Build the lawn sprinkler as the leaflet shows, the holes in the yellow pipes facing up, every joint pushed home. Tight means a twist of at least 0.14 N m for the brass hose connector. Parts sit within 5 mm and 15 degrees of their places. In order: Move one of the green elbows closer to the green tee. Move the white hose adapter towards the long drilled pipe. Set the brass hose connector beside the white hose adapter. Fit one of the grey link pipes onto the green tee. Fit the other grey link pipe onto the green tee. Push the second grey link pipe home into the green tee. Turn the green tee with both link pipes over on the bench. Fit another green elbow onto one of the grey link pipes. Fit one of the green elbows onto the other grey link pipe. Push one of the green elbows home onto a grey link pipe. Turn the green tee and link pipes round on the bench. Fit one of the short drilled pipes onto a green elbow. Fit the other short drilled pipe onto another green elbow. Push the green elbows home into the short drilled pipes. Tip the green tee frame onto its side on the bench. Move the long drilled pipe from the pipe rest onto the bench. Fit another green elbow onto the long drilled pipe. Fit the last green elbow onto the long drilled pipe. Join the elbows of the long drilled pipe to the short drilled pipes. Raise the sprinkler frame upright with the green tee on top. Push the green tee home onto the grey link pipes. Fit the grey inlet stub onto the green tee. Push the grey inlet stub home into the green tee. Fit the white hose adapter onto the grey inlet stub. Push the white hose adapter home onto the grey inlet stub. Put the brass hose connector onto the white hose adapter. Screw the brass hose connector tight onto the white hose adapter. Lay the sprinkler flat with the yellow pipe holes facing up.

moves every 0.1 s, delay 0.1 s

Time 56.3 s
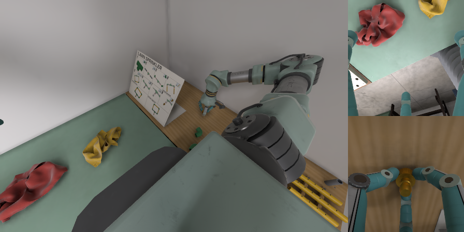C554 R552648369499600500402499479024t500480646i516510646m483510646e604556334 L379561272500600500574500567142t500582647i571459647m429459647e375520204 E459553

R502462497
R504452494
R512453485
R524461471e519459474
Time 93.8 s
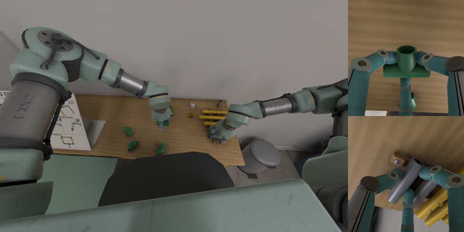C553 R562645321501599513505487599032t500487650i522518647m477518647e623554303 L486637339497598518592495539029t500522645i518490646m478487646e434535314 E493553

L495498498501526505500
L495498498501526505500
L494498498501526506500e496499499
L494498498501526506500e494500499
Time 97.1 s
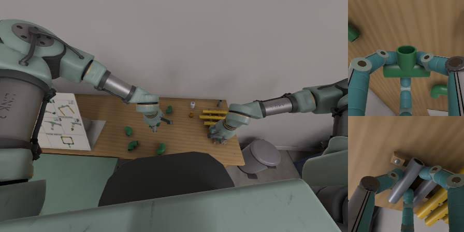C553 R562644321501599513505487599032t500487650i522518647m477518647e623554303 L476635336496596529510529405029t500522645i518490646m478487646e426532312 E493553

R500498504 L495498498501525508500e494503499
L495499498501526508500e493504499
L494498498500525508500e495502499
L494498498500525508500t500470482i460517468m543523463
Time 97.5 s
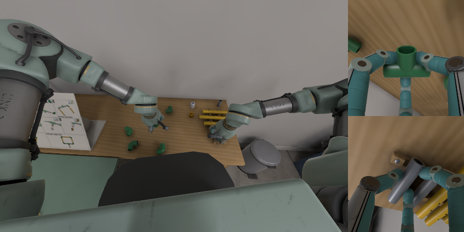C553 R562644321501599513505487599032t500487650i523518647m477518647e623553303 L474634336496595531478529407029t500522645i518490646m478487646e424532312 E493553

L494498498500525508500e498499499
L494498498501525509500e496500499
L495498498501525509500
L495499498501525509500e499498499
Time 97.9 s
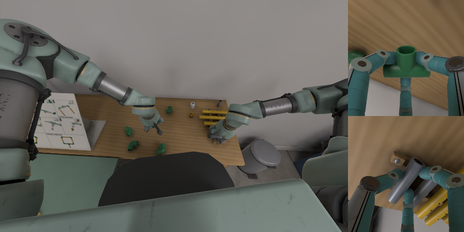C553 R562645321501599513505487599032t500487650i523518647m477518647e623554303 L473635336496595532454526415029t500522645i517490646m478486646e423532311 E493553

R500497504 L495499498500524508500e498501499
L496499498500520507500e496501499
L496498498500515506500e496499499
L497498498500511504500
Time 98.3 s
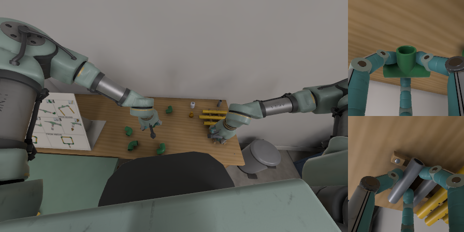C553 R562644321501599513505487599032t500487650i522518647m477518647e623553303 L471634335495594533430521431029t500522645i517490646m478486646e422531311 E493553

L497498499500509503500
L498499499500508503500
L498499499500507503500
hold
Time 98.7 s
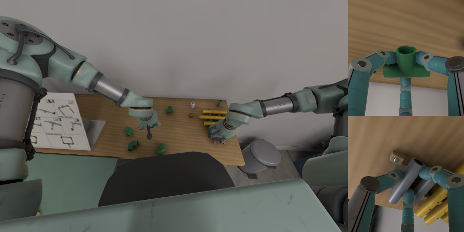C553 R562644322501599514505486599032t500487650i522518647m477519647e623553303 L470634335495594534424518438029t500522645i517490646m478486646e422530311 E493553

R499497502
R499486502
R498475503501502500500 Lt500471483
R493468503499508501500
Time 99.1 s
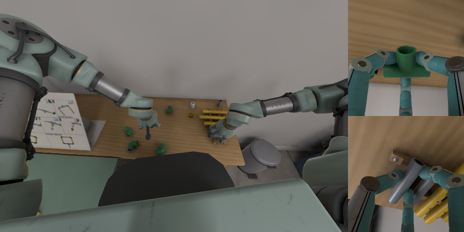C553 R562643322501599514505486599032t500488649i522519647m477519647e623553303 L470634335495594534421517441029t500522645i517490646m478486646e423530310 E493553

R488469502498515502500
R483476503497520503500 L499498498
R481484504496524502500
R480490505496525502500
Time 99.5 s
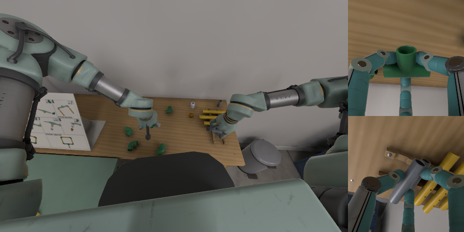C554 R559634323501599512517488598032t500489649i522520647m477520647e622549303 L470634335495594534421517441029t500522645i517490646m478486646e423530310 E493553

R480494506496526502500
R480495506497526502500
R480496506497526502500
R480496505497525501500
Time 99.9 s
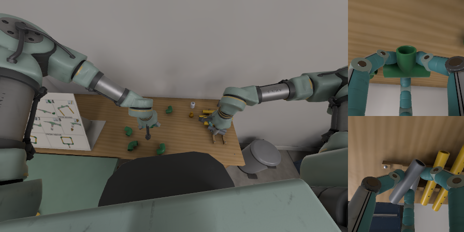C554 R553632325501600507547493588032t500489649i522520647m477520647e616550309 L470634335495594534421517441029t500522645i517490646m478486646e423530310 E493553

R480496505497525501500
R479497505496525501500
R480497505496526501500
R479496506496526500500
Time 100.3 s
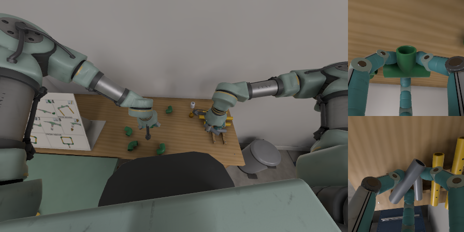C554 R547631326502600504566496575032t500489649i522520647m477520647e612551312 L470634335495594534421517441029t500522645i517490646m478486646e423530310 E493553

R480496506497526500500
R480496505497526499500
R480496505497526499500
R480497505497526499500
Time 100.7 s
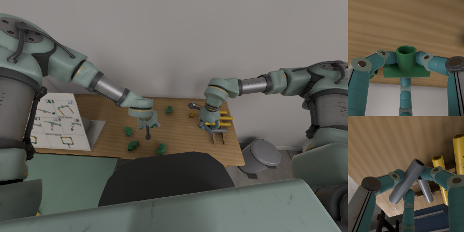C554 R540631329502600499586499550032t500489649i522520647m477520647e605553317 L470634334495594534421517441029t500522645i517490646m478486646e423530310 E493553

R480497505497526499500
R480497506497526499500
R480496506497526498500
R480496505497525498500
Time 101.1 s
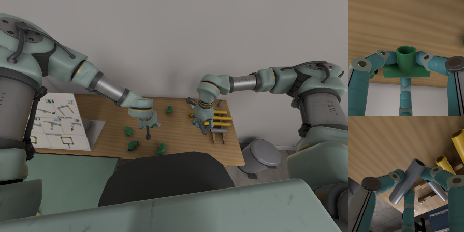C554 R534630330502600495597499524032t500489649i522520647m477520647e599555320 L470634334495594534421517441029t500522645i517490646m478486646e423530310 E493553

R480496505497525498500 Lt500471484i460517469m543523462
R480496505497525498500
R480496505497526497500
R480497505497526497500
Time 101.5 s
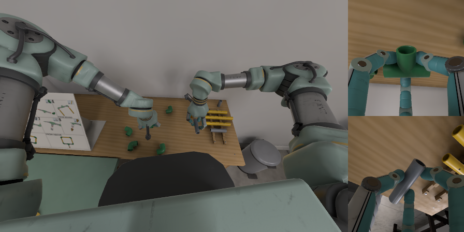C554 R529629332503600491600497500032t500489649i522520647m477520647e595557323 L470634334495594534421517441029t500522645i517490646m478486646e423530310 E493553

R480497505497526496500
R480497506497526496500
R480496506497525496500
R480496506497525496500
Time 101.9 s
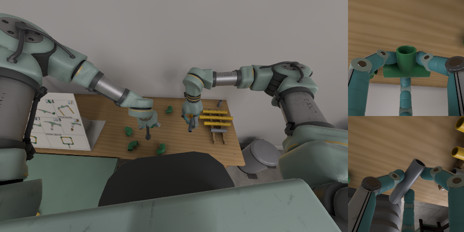C554 R522629334503599486595492469032t500489649i522520647m477520647e587559326 L470634334495594534421517441029t500522645i517490646m478486646e423530310 E493553

R480496505497525496500
R480497505497526495500
R481496505497526495500
R481496505497525495500
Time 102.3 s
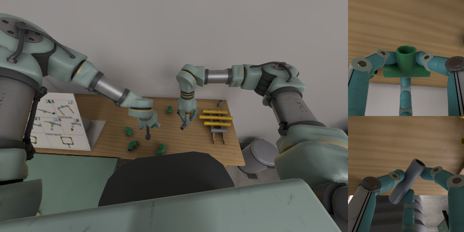C554 R517628336503598482584488448032t500489649i522520647m477520647e582560327 L470634334495594534421517441029t500522645i517490646m478486646e423530310 E493553

R481496506497525494500
R480497505497525494500
R480497505497525494500
R480497505497525494500
